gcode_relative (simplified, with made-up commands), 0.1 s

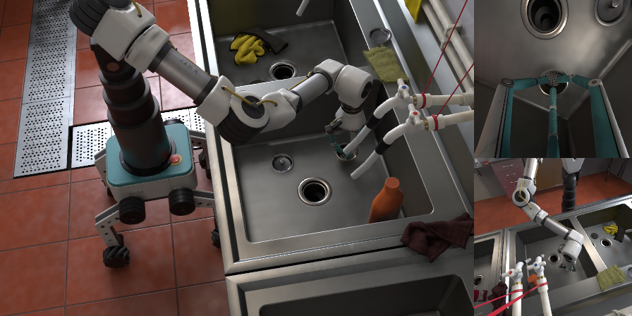R 619 -255 52, 0 -1 -100, 3 100 -1, 19, tips 0 -17 198, 15 7 198, -13 8 198. Base. Camera 244 -1225 1441, 3 59 -81, 98 -16 -8

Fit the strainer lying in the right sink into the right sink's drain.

G91 G1 X-11.5 Y-8.0 Z2.0 A0.0 B0.0 C-1.5 S62.3
M100 (thumb) 0.0 -1.0 0.1
M100 (index) 1.0 0.5 -0.3
M100 (middle) -1.5 0.5 0.1
